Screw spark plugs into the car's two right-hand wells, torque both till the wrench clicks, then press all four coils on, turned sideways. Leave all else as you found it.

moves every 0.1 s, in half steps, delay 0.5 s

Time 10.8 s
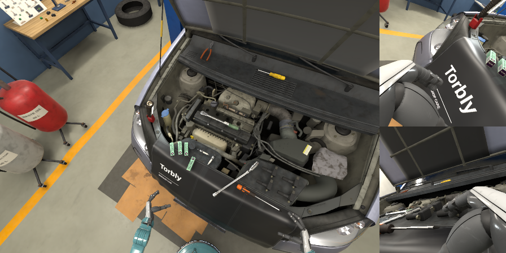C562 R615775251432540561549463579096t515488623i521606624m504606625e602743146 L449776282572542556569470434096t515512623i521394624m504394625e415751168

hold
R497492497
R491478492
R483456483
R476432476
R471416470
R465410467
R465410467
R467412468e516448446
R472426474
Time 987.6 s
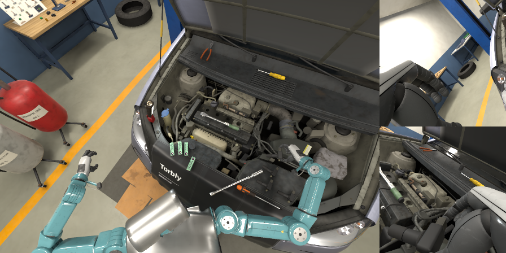C562 R619749343472593524495473596037t515509625i515577625m506545563e607733247 L365721325490587549517550415046t515484624i521423625m504423625e339722224

R433514606513468454500
R436526606511470458500
R438534608511472461500
R440538608511472461500e453488595
R445542601511474461500e446490593
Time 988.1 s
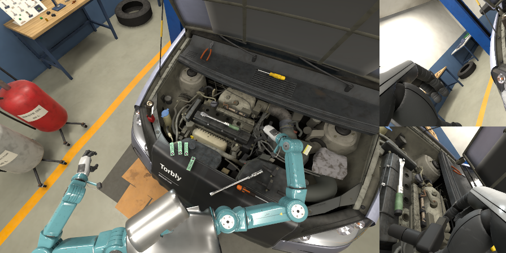C562 R600745371508594533450475583037t515509625i515577625m506545563e607726269 L365721325490587549517550415046t515484624i521423625m504423625e339722224

R451538593512476465500
R463546570507482475500
R476550548504490483500
R491552526503496492500t500535493
R499552511
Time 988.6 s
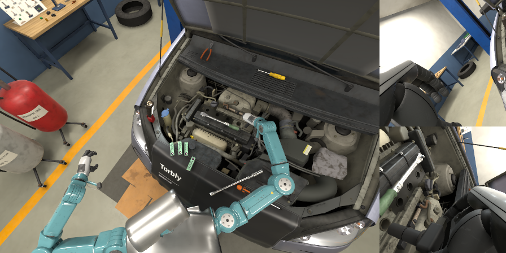C562 R584752400531582548422493562037t516509625i515577625m506545563e597722294 L365721325490587549517550415046t515484624i521423625m504423625e339722224

R503552503
R500548503
R498536501
R498524501
hold
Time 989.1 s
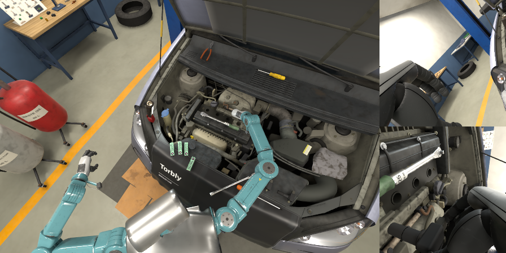C562 R575764418539572558414506550037t516509625i515577625m506545563e586725309 L365722325490587549517550415046t515484624i521423625m504423625e339722223

R500502500
R502500499499500498500
hold
R500498500
Rt499534493
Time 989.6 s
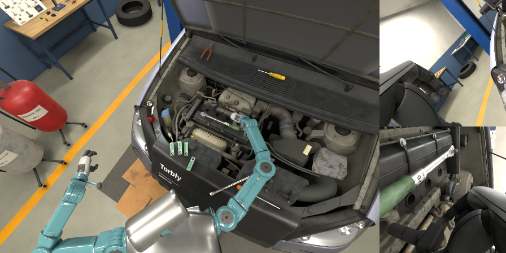C562 R575775418539572558414506551037t516509625i515577625m506545563e585729310 L365721325490587549517550415046t515484624i521423625m504423625e339722223

hold
hold
R500500500
R502502499502500499500
R503506497
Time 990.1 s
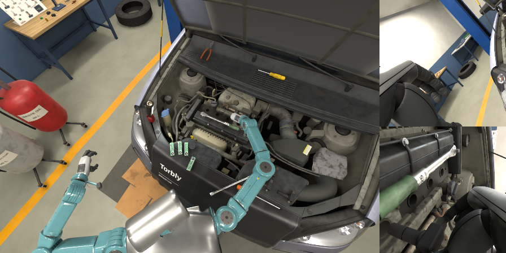C562 R575775419539572558414506551037t516509625i515577625m506545563e584729310 L365721325490587549517550415046t515484624i521423625m504423625e339722223

R502508496502498499500
R502508496503498497500
R503510497503498497500
R502510499
R500510500t502534493
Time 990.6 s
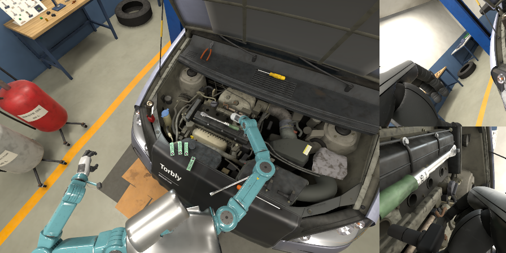C562 R575776419540571558414507551037t514509625i515577625m506545563e585729310 L365721325490587549517550415046t515484624i521423625m504423625e339722223

R500510500
R500510500
R500510500
R500510500
R500510500e498496504
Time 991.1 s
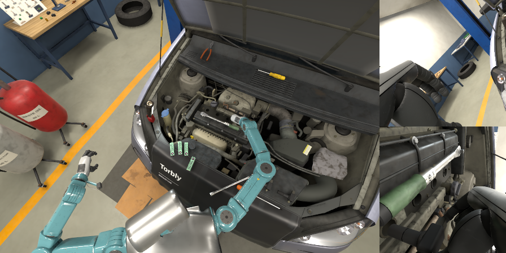C562 R576778418540570560413507550037t514509625i515577625m506545563e585731309 L365721325490587549517550415046t515484624i521423625m504423625e339722223

R499512498
R500498500500500500500
R502498499
Rt505535494i504469492
hold
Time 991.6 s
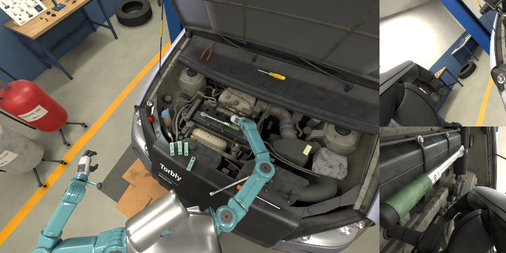C562 R576781418540569560413507550037t514509624i515577625m506545563e585732309 L365721325490587549517550415046t515484624i521423625m504423625e339722223

hold
hold
R502500499
hold
R500498500
R500498503
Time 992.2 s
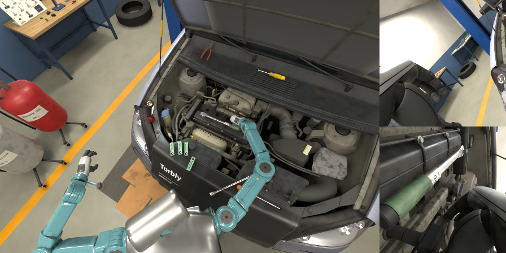C562 R576781418540569560413507550037t514509624i515577625m506545563e585731310 L365721325490587549517550415046t515484624i521423625m504423625e339722223

hold
R500502503
R498506501
R500510500
R500514500t505535493
R502516499
R502498499
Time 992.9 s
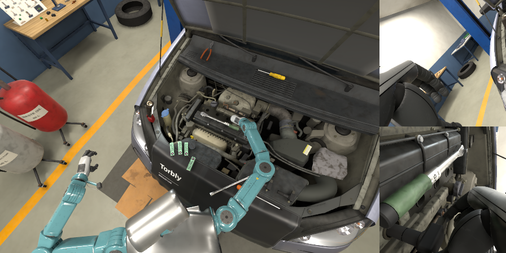C562 R576781418540569560413507550037t514509625i516577625m506545563e585731310 L365721325490587549517550415046t515484624i521423625m504423625e339722223

hold
Rt507534494
hold
hold
hold
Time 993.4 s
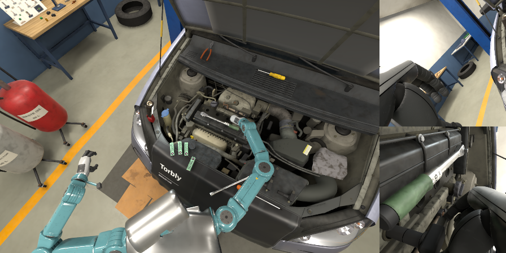C562 R575781419540569561413506550036t511509624i515577625m506545563e584732310 L365721325490587549517550415046t515484624i521423625m504423625e339722223

R500498500
R500494500
R500492500
hold
hold
hold
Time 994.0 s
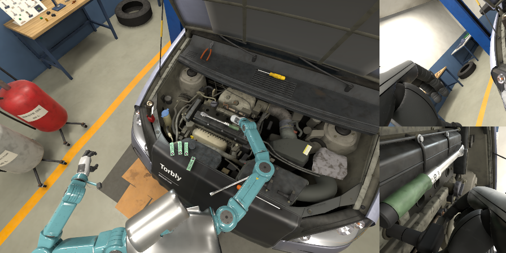C562 R576781419540569560413507550037t514509625i516577625m506545563e585731310 L365721325490587549517550415046t515484624i521423625m504423625e339722223

hold
R500498497502500499500
R503498495503500497500
Rt500535493i503470492
R502498499502500499500
hold
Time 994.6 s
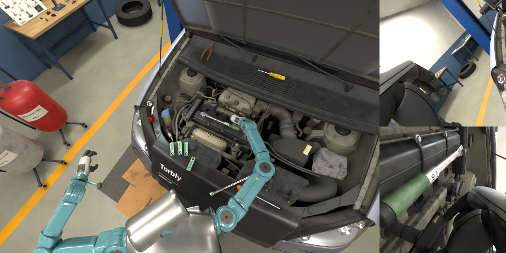C562 R576780419540569560413507550037t518509625i516577625m506545563e585731310 L365721325490587549517550415046t515484624i521423625m504423625e339722223

hold
hold
R500502500
R500506500
R500510500t499535493
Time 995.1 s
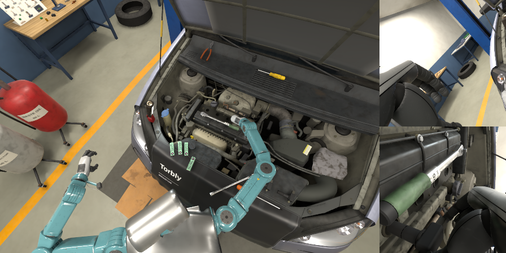C562 R576780418541568561414507550037t518509625i515577625m506545563e586731309 L365721325490587549517550415046t515484624i521423625m504423625e339722223

R500512500
R502516499
R500500500500500500500
R502498499
hold
R502500499
hold
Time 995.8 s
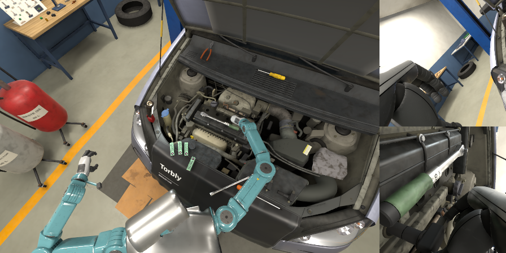C562 R576781418541568562413507550037t515509625i514577625m506545563e586731309 L365721325490587549517550415046t515484624i521423625m504423625e339722223

hold
hold
R502494499
R502490499
R501490502
